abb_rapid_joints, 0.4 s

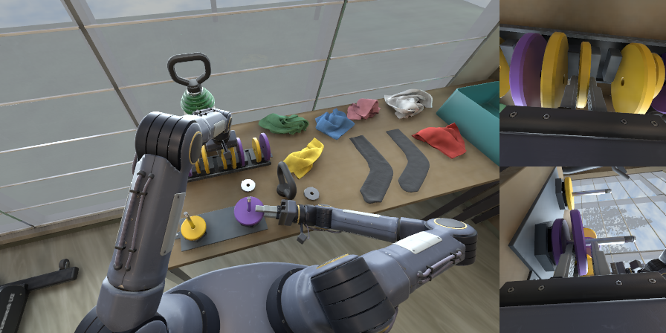R joints 78 83 44 116 15 37 -55, 356 -96 71, 26 97 -1, 0 1 100, 24. L joints -34 67 -26 66 -2 44 29, 621 5 93, 24 2 -97, -10 100 0, 14. Torso joints 531. Base. Camera 46 -14 756, 59 -10 -80, -16 -99 0
T_ROB_R: MoveAbsJ [78.1,83.0,43.7,115.8,15.0,36.6,-55.1], vmax, fine, tool0;
T_ROB_R: g_MoveTo 23.6;
T_ROB_L: MoveAbsJ [-33.8,67.3,-25.5,66.4,-2.1,43.9,29.1], vmax, fine, tool0;
T_ROB_L: g_MoveTo 13.8;
Set_torso [530.9];
Set_base [0.0,0.0,0.0];

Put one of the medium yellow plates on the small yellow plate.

T_ROB_R: MoveAbsJ [78.3,79.9,43.5,116.9,15.0,36.0,-54.1], vmax, fine, tool0;
T_ROB_R: g_MoveTo 22.0;
T_ROB_L: MoveAbsJ [-34.8,65.6,-25.8,67.8,-2.3,44.4,29.3], vmax, fine, tool0;
T_ROB_L: g_MoveTo 0.0;
Set_base [0.1,0.0,0.0];
